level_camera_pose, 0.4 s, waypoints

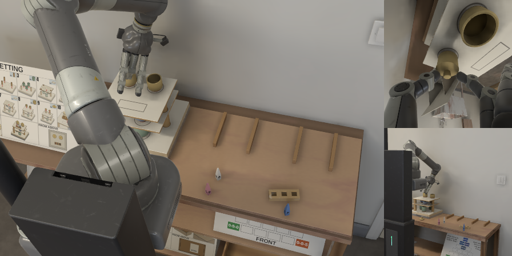R -295 1039 1124, -41 91 -6, 14 0 -99, 33, tips 0 -29 176, 30 117 164, 0 28 178, -30 121 160. Camera 1302, -6 77 63, 100 7 0
R426760531459591494514500401033t500500500i500500500m500500500r500500500

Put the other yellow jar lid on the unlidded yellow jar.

R427750528459591494515500401034t500499500i500507494m500499500r500503497
